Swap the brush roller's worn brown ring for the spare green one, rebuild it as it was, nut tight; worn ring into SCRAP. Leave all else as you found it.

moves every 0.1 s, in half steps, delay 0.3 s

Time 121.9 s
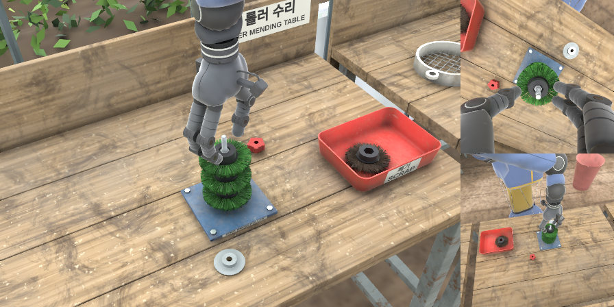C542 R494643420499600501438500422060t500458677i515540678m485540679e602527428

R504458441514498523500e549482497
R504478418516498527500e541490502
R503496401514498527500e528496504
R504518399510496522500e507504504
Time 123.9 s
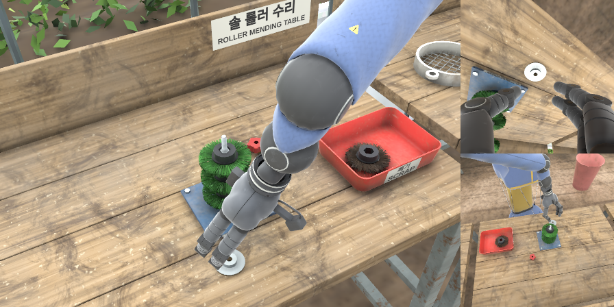C542 R495667382466593516443493418060t500458677i515540678m485540679e595535430

R498512499495500490500t500502500i500499500m500498500
R497524498489500476500t500506499i500495499m500495499
R496530500486500470500t500502500i500498500m500498500
R496528500485500467500t500507499i500494499m500494499
R497530498485500467500t500501500i500499500m500499500e449518487
R497532498487500471500t500504499i500497499m500496499
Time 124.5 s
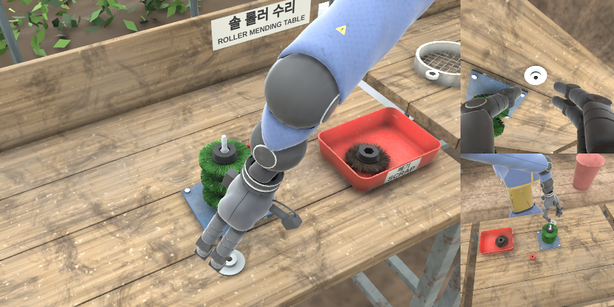C542 R495669382471595513443494418059t500459677i515540678m485540679e592537430

R498530499493500481500t500498500i500501500m500501500
R499526497
R502516497i500501501
R501506498
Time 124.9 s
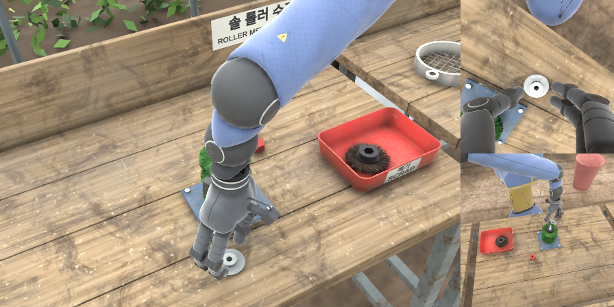C542 R495677382497600501442499419049t500464676i515536678m485535678e582541428

hold
hold
hold
R498498499t500507500i500492500m500492500
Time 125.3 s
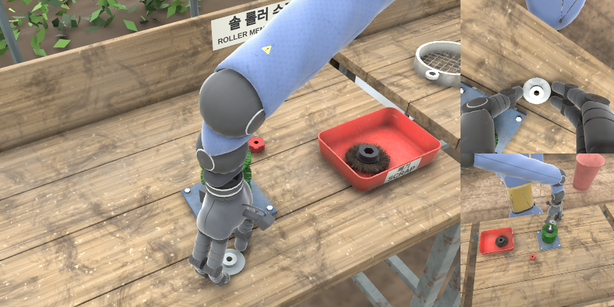C542 R495681382500600500442500419052t500462676i515536678m485536678e579544428

Rt500511500i500488500m500489500
R500498500t500511500i500488500m500489500
Rt500511500i500488500m500488500
Rt500511500i500502500m500488500
Rt500501499i500498499m500499499
Rt500507497i500494497m500495497
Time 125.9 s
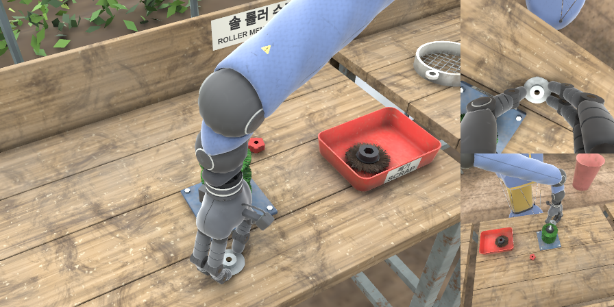C542 R495681382500600500442500419035t500471676i515528678m485528678e579544429

R499504497t500511495i500489497m500491496
R499500497t500514495i500488496m500489496
R499488497i500489497
R501474498
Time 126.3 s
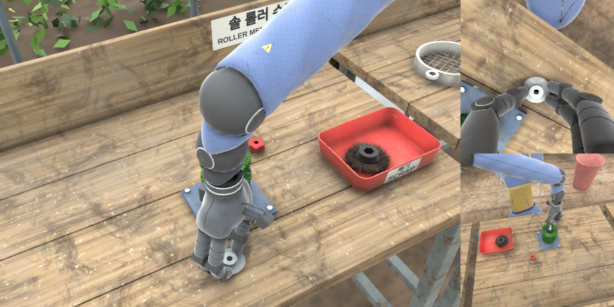C542 R495681382500600500442500419032t500472677i515527678m485526678e579544429

R502450497
R500428496e524460489
R500410500e528448482
R500400504e532446482
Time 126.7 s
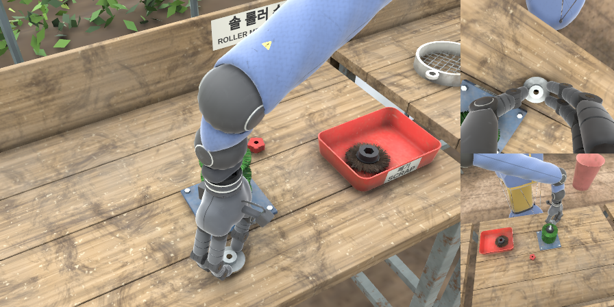C542 R495679383500600500442500419032t500472676i515526678m485526678e580543428

R498396511e537448483
R498396518e537452483
R500402526e537456483
R498408534e534460483
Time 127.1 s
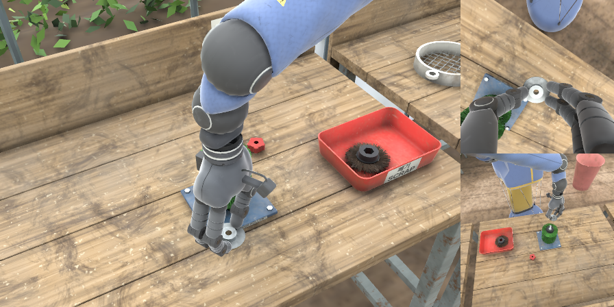C542 R495663383500600500442500419032t500472676i515526678m485526678e587532425

R498418546e530468486
R498432556e525474490
R498450567e519484496
R497466573e513494501
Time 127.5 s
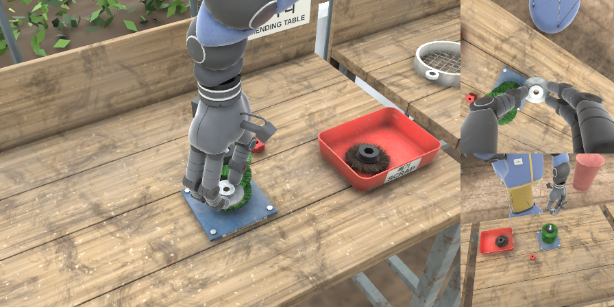C542 R495639390500600500442500419032t500472676i515526678m485526678e596521421

R496484578e508504505
R497500573e504510509
R497516557e497516512
R497524538
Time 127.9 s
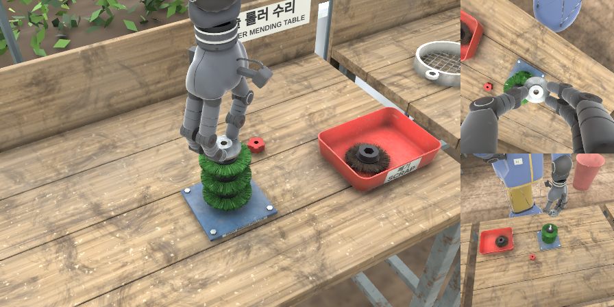C542 R494628402500600499442499419032t500472676i515526678m485526678e601517420

R500526519
R500520504
R499510497
R499502497
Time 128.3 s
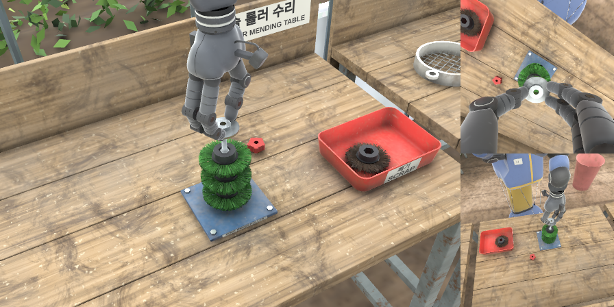C542 R494631418500600499442500419032t500472676i515526678m485526678e602519422

hold
hold
hold
R501498498
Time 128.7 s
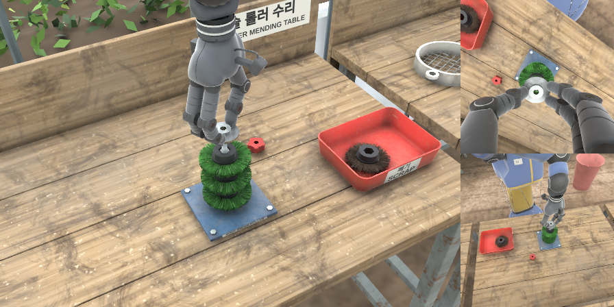C542 R493635419500600500442500419032t500472676i515526678m485526678e601521423

R502500497
R502502497
R499504497
R499506497
R499506497
R499504497
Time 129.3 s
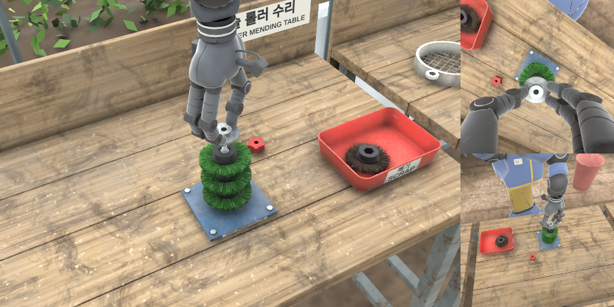C542 R494635419500600500442500419032t500472676i515526678m485526678e601522423

R499504497
hold
hold
hold
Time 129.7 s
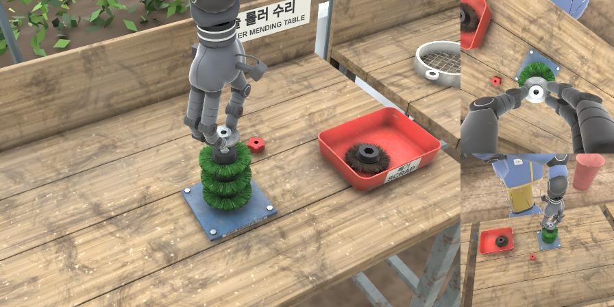C542 R494637420500600500442500419032t500472676i515526678m485526678e601523424

R500506496
R500514496
R501520498
R499520497
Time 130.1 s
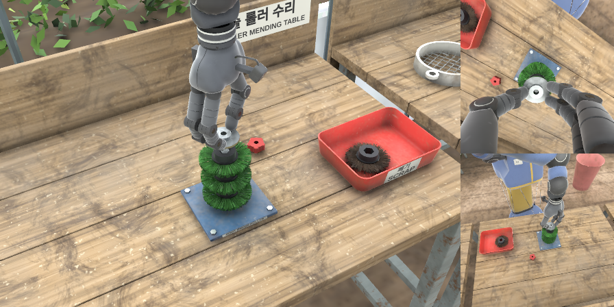C542 R494638420500600500442500419032t500472676i515526678m485526678e601523424

R499516497e493510503
R499512497
hold
hold
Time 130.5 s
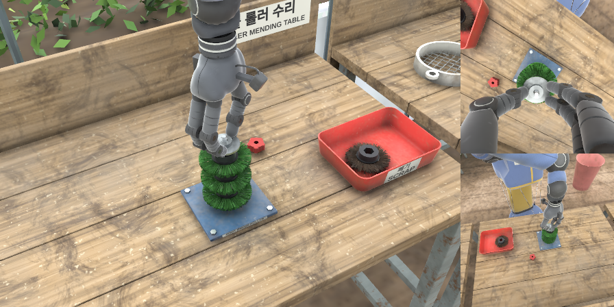C542 R494642420500600500442500419032t500472676i515526678m485526678e600526426

hold
Rt500513496m500490497
Rt500507497i500495498m500495498
Rt500496499i500505499m500506499
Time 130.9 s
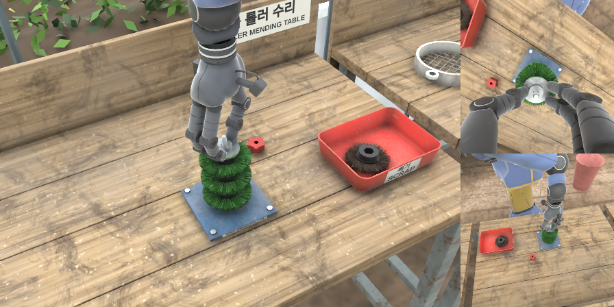C542 R494644420500600500442500419032t500472676i515526678m485526678e600526426

Rt500488500i500512500m500513500
Rt500486500i500514500m500514500
Rt500489501
Ri500505500m500504500
Rt500499500
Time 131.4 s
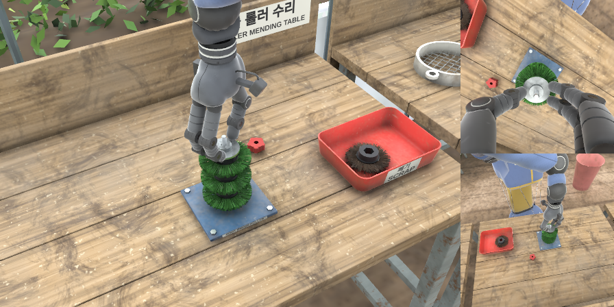C542 R494644420500600500442500419044t500466676i515532678m485533678e600526426

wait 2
R499494497
R499482497
R500468496502498501500
R500456496503490502500
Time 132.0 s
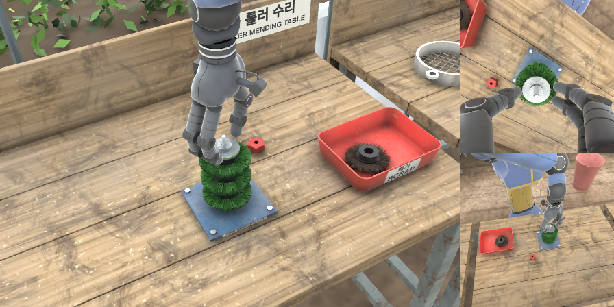C542 R494644420500600500442500419058t500459676i515540678m485540678e600526426

R502446497504480505500
R506444509509466508500e536466487
R514448523514452511500e550464488
R521462539519438512500e563474497
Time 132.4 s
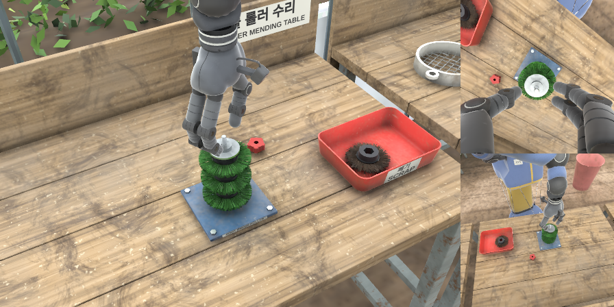C542 R494637420499600501446500416058t500459676i515540678m485540678e601523424

R526480554526428511500e572486505
R526492556530424509500e572504517
R526498554532424506500e568524531
R525504551535426501500e560534535
